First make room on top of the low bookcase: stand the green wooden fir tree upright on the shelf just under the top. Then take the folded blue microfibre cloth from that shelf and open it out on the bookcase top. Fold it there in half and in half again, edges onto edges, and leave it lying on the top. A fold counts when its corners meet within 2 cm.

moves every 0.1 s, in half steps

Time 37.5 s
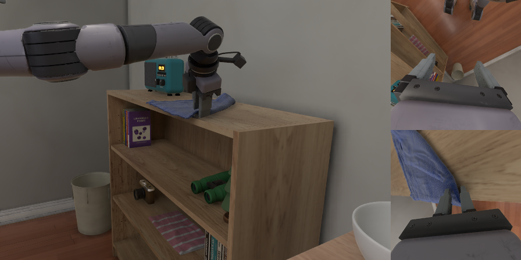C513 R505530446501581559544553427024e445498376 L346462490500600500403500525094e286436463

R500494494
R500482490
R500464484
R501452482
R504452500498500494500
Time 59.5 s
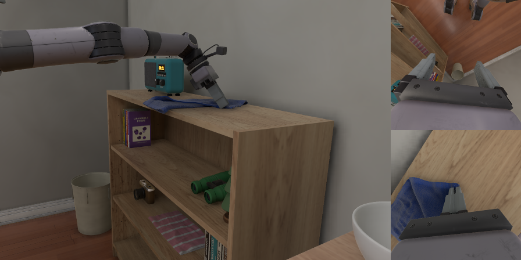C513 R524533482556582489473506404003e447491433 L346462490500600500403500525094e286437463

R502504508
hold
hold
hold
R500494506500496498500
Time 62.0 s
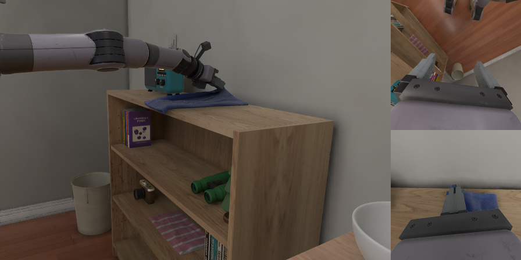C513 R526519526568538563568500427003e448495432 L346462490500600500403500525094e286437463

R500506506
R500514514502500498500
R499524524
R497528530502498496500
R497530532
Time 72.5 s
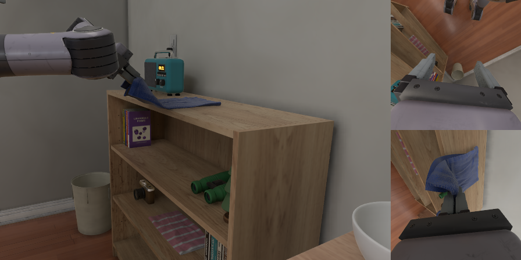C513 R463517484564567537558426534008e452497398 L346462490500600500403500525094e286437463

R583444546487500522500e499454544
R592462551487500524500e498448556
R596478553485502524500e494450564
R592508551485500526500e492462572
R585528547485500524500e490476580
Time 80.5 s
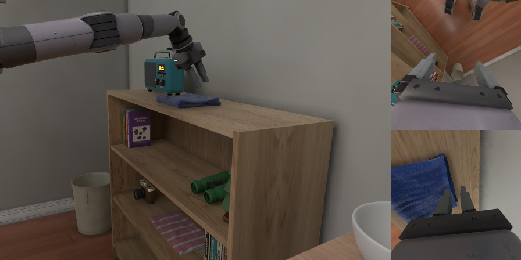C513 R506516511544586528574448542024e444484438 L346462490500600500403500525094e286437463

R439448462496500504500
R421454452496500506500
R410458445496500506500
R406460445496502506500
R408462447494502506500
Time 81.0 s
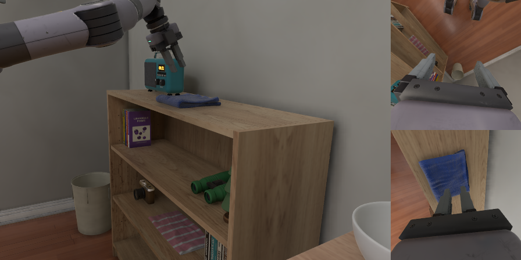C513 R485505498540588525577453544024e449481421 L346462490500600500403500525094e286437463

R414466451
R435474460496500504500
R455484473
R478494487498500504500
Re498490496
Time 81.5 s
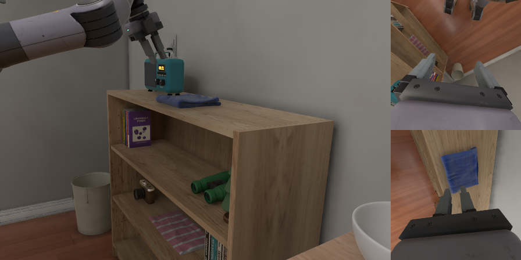C513 R473500491538590523578456545024e450482414 L346462490500600500403500525094e286437463

hold
hold
hold
R506506510506510502500
R513512522514522504500
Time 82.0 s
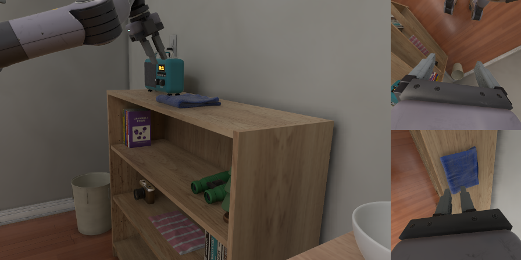C513 R474500492538589524580456540024e449481414 L346462490500600500403500525094e286437463

R523520537524538505500
R532528551534552505503
R538532559540562507500
R540534563542568509505
R540534565544568509500
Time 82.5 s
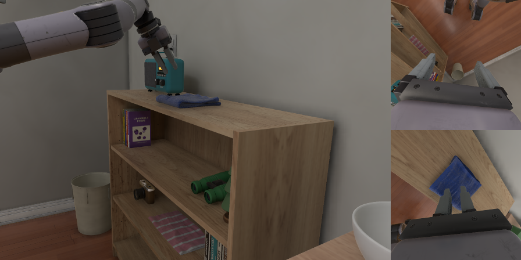C513 R482508506546584529589458481024e449482421 L346462490500600500403500525094e286437463

R540536565544568507506
R542536563546568507500
R540534561544568509507
R540532559544566509500
R536530555540562507500
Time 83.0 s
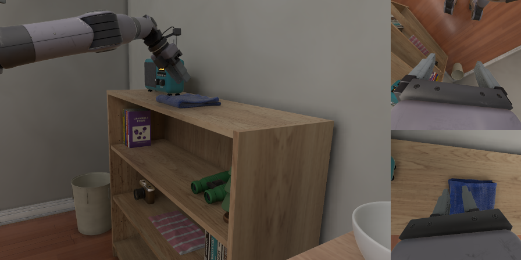C513 R493517522557577528560483422031e445484436 L346462490500600500403500525094e286437463

R527524541530548505500
R517516528520530503500
R508506514512514500500
R504502504504506500500
hold
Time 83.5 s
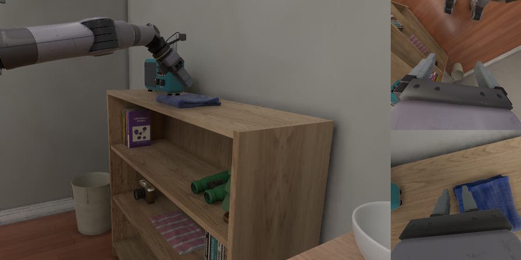C513 R496520526561575525543495410031e441486444 L346462490500600500403500525094e286437463

hold
R504508502
R508516504
R512526504
R514532504
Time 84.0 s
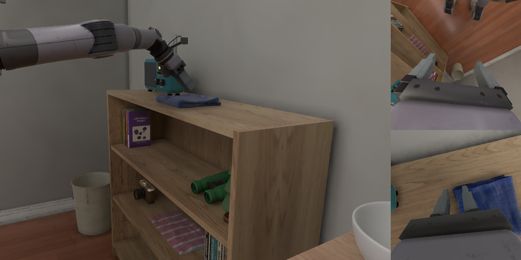C513 R498524527561575525543495410031e441488446 L346462490500600500403500525094e286437463

R510534502
R504530502e500504502
R502522500
R500512502
R500508500
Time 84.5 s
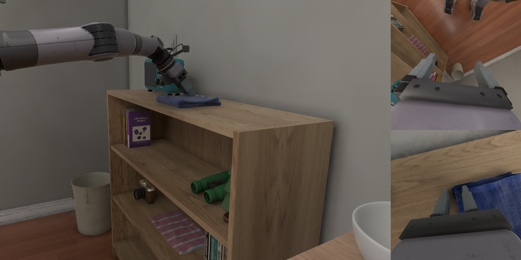C513 R499530527561575525543495410031e441489446 L346462490500600500403500525094e286437463

hold
hold
hold
R502502500500500500490
R502502498500500500480
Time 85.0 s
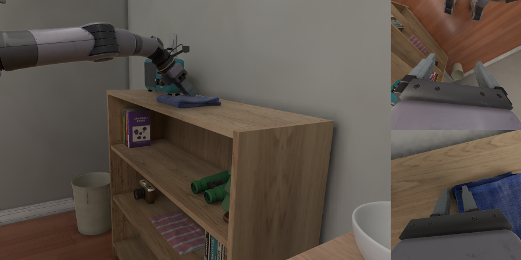C513 R499530527561575525543495410031e441490446 L346462490500600500403500525094e286437463

R504502494
R506500490500500500469
R506500488
R504502492
R504502492
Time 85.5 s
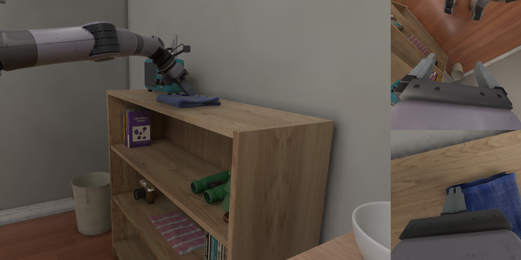C513 R500530525561575526543495410003e442489444 L346462490500600500403500525094e286437463

R506502492
R504502494
hold
hold
R502496500
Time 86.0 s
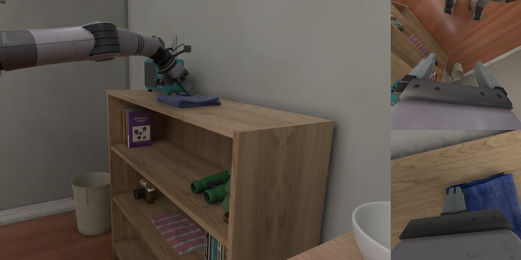C513 R501530524561575525543495410003e443489443 L346462490500600500403500525094e286437463

R502488502
R502484502
R502484502
hold
hold
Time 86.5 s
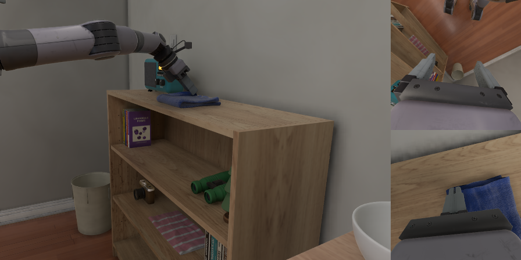C513 R501527525561575525543495410003e442488444 L346462490500600500403500525094e286437463

hold
R502494500
R502486500
R502480500
R502476500
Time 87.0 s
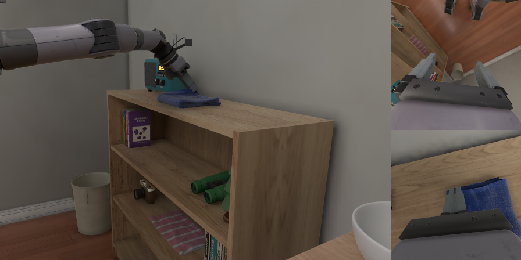C513 R502524524561575525543495410003e442488444 L346462490500600500403500525094e286437463

R506480502
R508486504
R510492506
R510496504
hold
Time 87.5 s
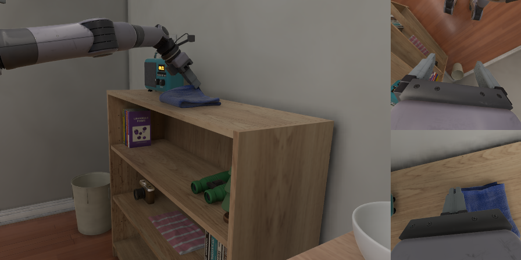C513 R504521525561575525543495410003e440487447 L346462490500600500403500525094e286437463

hold
hold
R500504502
R502512502
R502520504
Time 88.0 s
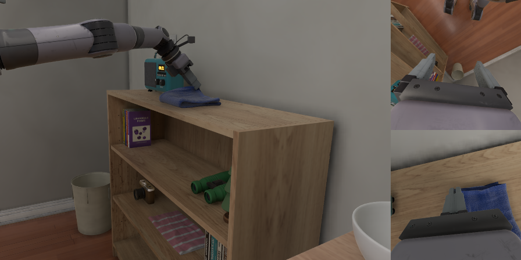C513 R504522526561575526544495410003e440487447 L346462490500600500403500525094e286437463

R504524504
R502526504
R500526502
R500520502
R500514500500500500514
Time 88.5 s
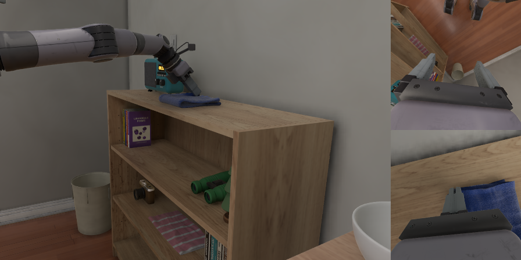C513 R504528527561575525543495410003e440490448 L346462490500600500403500525094e286437463

R498508502
R498504504500500500530
R496502510
R494500514
R492500514
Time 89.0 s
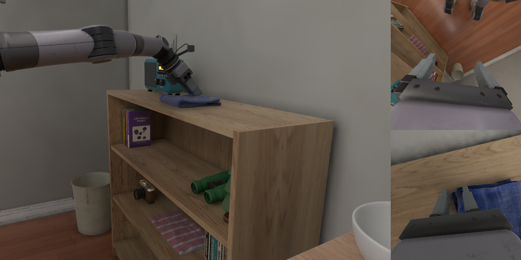C513 R503529529561575525543495410033e439491450 L346462490500600500403500525094e286437463

R492500512
hold
hold
hold
R500494502
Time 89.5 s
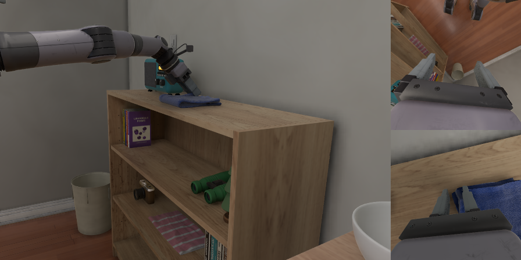C513 R503529530561575525543495410033e438491451 L346462490500600500403500525094e286437463

R498486504
R496472504
R494462500
R490452494
R488448490
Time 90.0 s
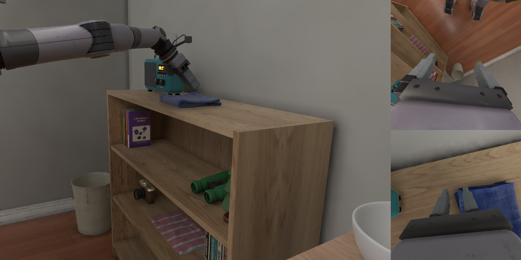C513 R501520530561575526544495410033e437487451 L346462490500600500403500525094e286437463

R490454490
R492466492
R494482496
hold
hold
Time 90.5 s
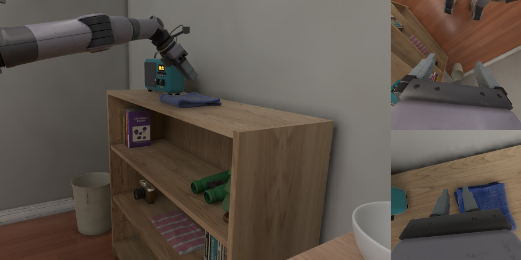C513 R499514528561575526544495410033e438484449 L346462490500600500403500525094e286437463

hold
R500512504
R502524508
R502540512
R502548514
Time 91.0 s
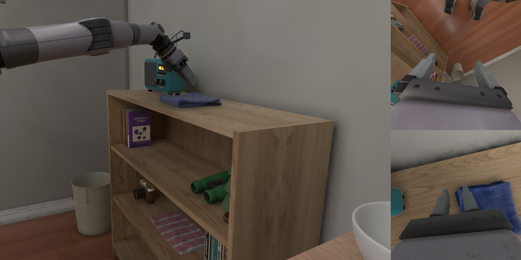C513 R500520530561575526544495410033e437486450 L346462490500600500403500525094e286437463

R502548514
R502540512
R500530508
R500524506
R500518506
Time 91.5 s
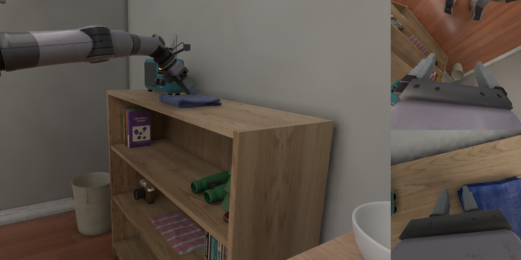C513 R500529532561575525543495410033e436491453 L346462490500600500403500525094e286437463

R498514504
R500508502
hold
hold
hold
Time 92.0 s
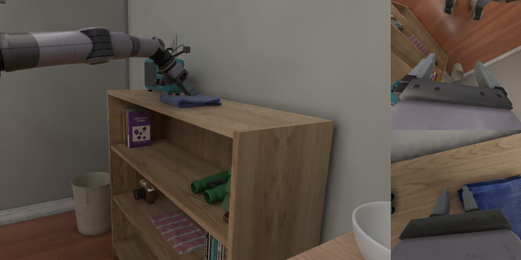C513 R500530533561575525543495410033e436491454 L346462490500600500403500525094e286437463

R500494500
R500486500
R498474498
R496464496500500500512
R486454486500498502500
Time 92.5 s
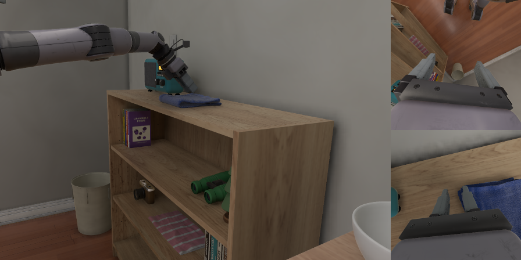C513 R499524532561575526544495410033e436489453 L346462490500600500403500525094e286437463

R475446477500496504527
R465442467500496504500
R457440463502496504536
R455440459502494506500
R455438457500494506514
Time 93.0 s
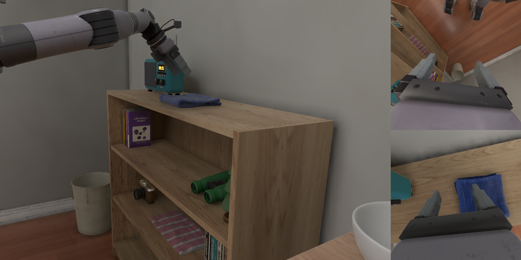C513 R489509523557577529548498412088e442482440 L346462490500600500403500525094e286437463

R455440461500494506500e513474456
R459446465500496506505e507474462
R469460471500496504500e505484472
R479474481500498504500
R490488492
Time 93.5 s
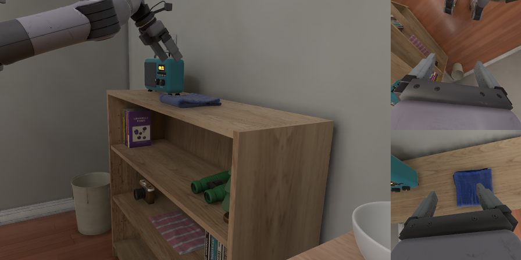C513 R481498516553579532551500414094e445478431 L346462490500600500403500525094e286437463

hold
R500500500
hold
hold
hold
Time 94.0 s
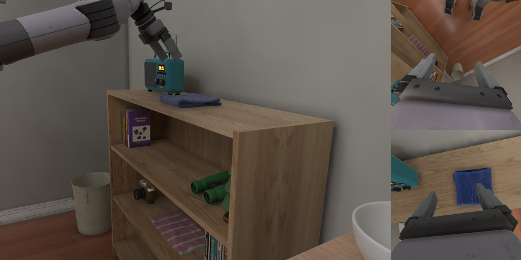C513 R481498516553579532551500414094e445477431 L346462490500600500403500525094e286437463

hold
hold
hold
hold
hold
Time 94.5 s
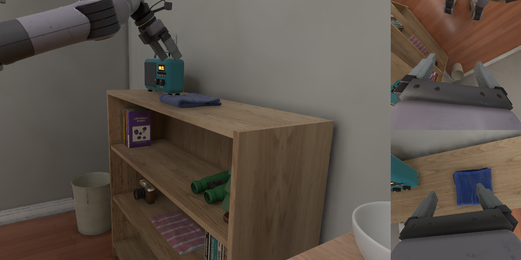C513 R481498516553579532551500414094e445477431 L346462490500600500403500525094e286437463

hold
hold
hold
hold
hold
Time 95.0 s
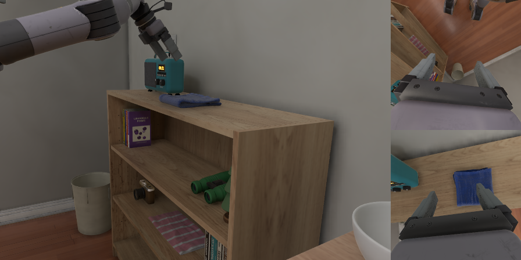C513 R481498516553579532551500414094e445477431 L346462490500600500403500525094e286437463

done
